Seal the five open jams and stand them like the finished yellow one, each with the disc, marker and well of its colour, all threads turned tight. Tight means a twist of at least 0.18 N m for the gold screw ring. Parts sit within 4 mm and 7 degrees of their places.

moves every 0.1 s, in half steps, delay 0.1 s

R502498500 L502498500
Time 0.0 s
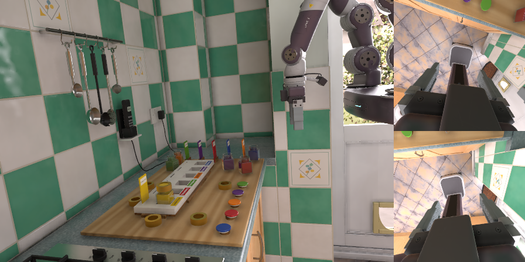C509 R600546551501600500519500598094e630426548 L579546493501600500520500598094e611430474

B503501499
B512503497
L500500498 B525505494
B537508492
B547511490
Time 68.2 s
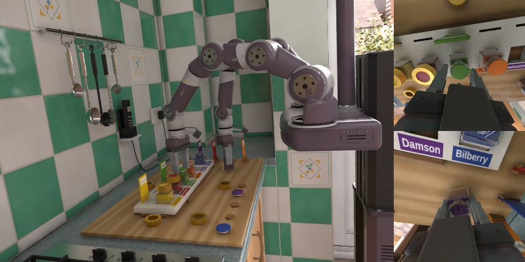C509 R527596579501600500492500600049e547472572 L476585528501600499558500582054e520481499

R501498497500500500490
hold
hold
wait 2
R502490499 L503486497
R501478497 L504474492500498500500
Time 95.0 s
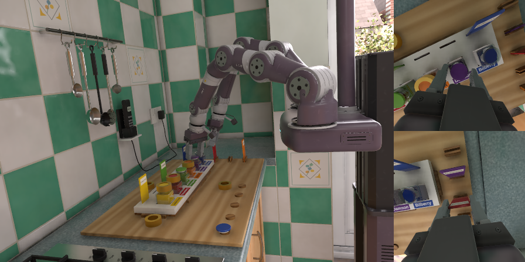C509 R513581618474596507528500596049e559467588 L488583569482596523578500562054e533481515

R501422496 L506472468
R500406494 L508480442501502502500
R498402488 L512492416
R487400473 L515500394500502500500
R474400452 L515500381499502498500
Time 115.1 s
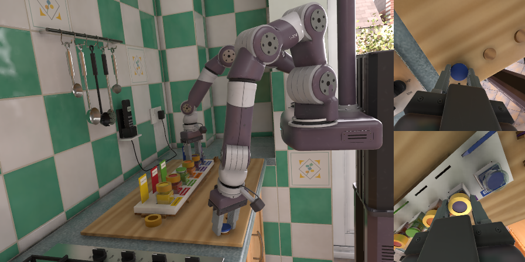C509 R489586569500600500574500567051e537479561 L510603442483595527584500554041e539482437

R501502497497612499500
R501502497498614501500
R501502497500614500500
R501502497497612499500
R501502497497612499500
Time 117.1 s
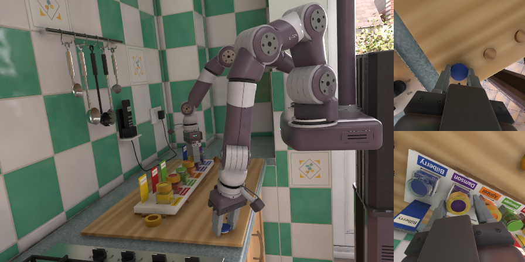C509 R489586568500600499534499406064e537480561 L510603441483595527584500554041e539482436

R503498501500444500500
R502498499500424500500
R503498501501412502500
R503498501501406502500
R503496501500406500500
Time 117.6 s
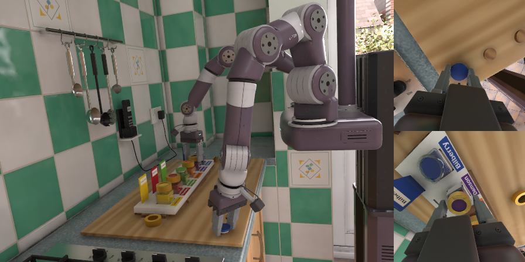C509 R489586568500600499582499443064e537480561 L510603441483595527584500554041e539482437

R503496501500406500500
R503498501500408500500
R502498499500416500500
R502498499499430503460
R503498501499460503460
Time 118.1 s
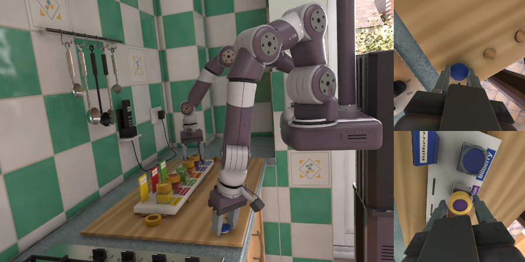C509 R489586568501600499597499523064e537480561 L510603442483595527584500554041e539482437

R503498501500486500460
R500498500500498500490
R500498500500504500490
R500498500500528500490
R501500502500556500500
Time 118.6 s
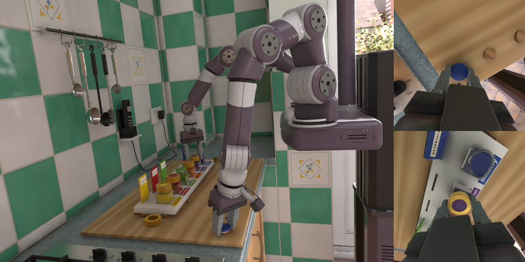C509 R489586568501600499597499526051e537480561 L510603442483595527584500554041e539482437

R501500502500578500500
R500500500501590502500
R501500497501598502500
R500498500500600500500
R500498500500598500500
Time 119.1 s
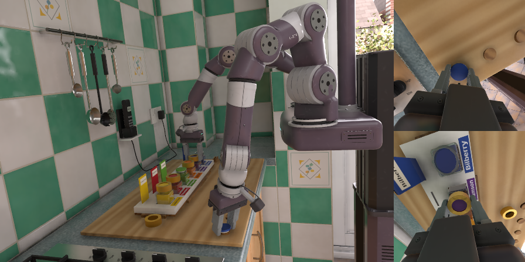C509 R489586568501600499586499449052e537480561 L510603441483595527584500554041e539482437

R503498501500598500500
R504500501500586500500
R506500500500572500500
R506498500500544500500
R506498498
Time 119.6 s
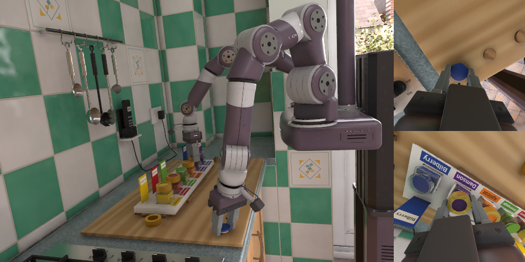C509 R489586569500600500537500407052e537480561 L510603442483595527584500554041e539482437

hold
hold
R504498499497504499513 L503490503
L501476508
R504492499500502500500 L498450526
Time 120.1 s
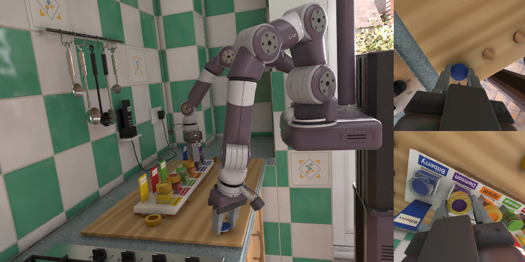C509 R489586568500600499533499406064e537480561 L510601442483595526584500554041e540480437

R504482501500498500500 L497426549
R515462508500486500500 L497414579
R527446518501472502500 L495414605
R548448530501448502500 L494434622
R566460539501426502500 L492460629
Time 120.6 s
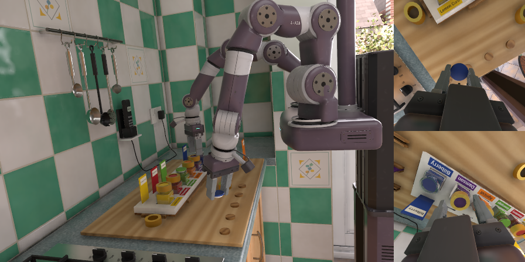C509 R495577572499600500553500415064e543470562 L507581464483595525584501554041e545462453

R576478544503414501500 L490480630
R579490548504408501500 L490492630
R582498549504406501500 L490498630
R582500549504408501500 L490498628502502499500
R582500549504408501500 L492498627
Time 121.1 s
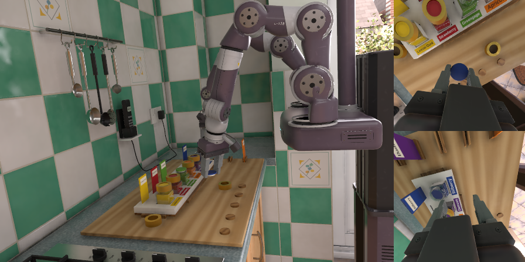C509 R513574583497600500597503474064e552461568 L504579495483595525584501554041e543461468

R582498549504406499500 L492498629
R583498548506406500500 L492496629
R582500549506408500500 L491496625
R573500543506418500500 L492498614
R565498537506426498500 L492498604
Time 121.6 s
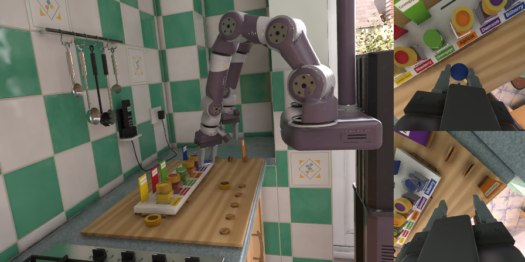C509 R534574597494600501583504556064e564456576 L501579528483596525584501554041e536461492

R561498532506432498500 L492496595
R554498530506440498500 L492498591
R549500526506446498500 L492498591
R540500520504456499500 L491496600
R528498514504470499500 L491496613502502499500
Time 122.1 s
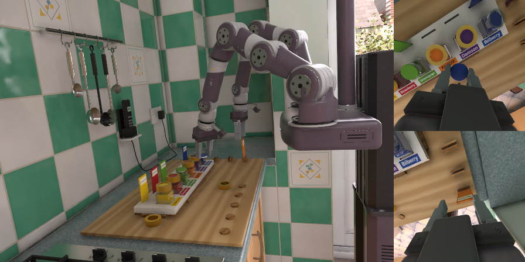C509 R548574606494600501536501593064e574455582 L498579556484595525585501553041e535468510

R515498506502484499500 L489498620
R506498500 L489500620
L491500606
R501498497 L494500584
L497502556
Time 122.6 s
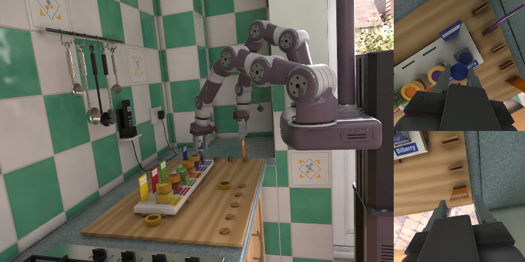C509 R550574607494600501529500596064e575455582 L495579586484596525585500553041e537487522

L499508530
L499510511
hold
L501500497
hold
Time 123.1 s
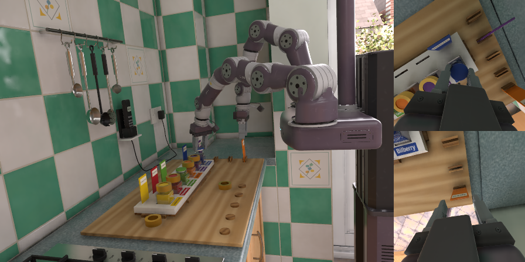C509 R550574607494600501529500596064e575455582 L495581590484595526585500553041e537493523

hold
hold
hold
R500498494 L500498494
hold
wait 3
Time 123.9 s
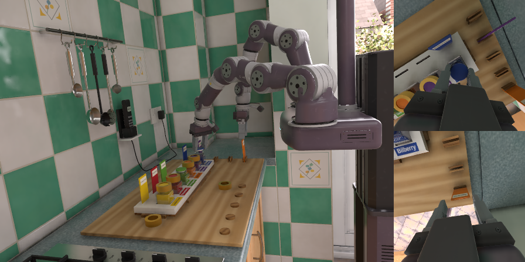C509 R550574607494600501529500596064e575455582 L494581590484595526585500553041e537493523

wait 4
R499512498 L499506496
R498524501502498499500 L497512497
R498534501 L497514499
R500536500 L499510498
R501524497500500500500 L503506497
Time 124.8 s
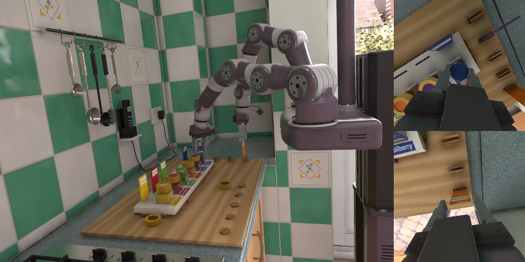C509 R549580607494600502529500596064e572460586 L494584590484595526585500553041e537496524

R501510497
L503506495498500501500
hold
hold
R501498497500500500460 L501504496500500500513
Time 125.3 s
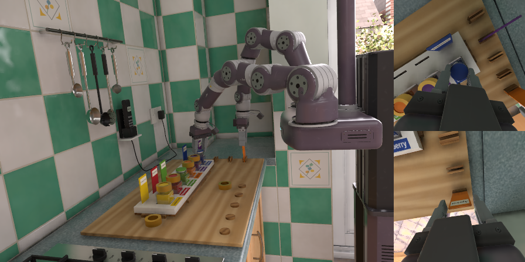C509 R549582607494600502529500596064e571461586 L494584590484595526585500553041e537496524

R501498497500500500460
R501496497500500500460
R501496497500500500490
R501498497500500500490
R501498497500500500490
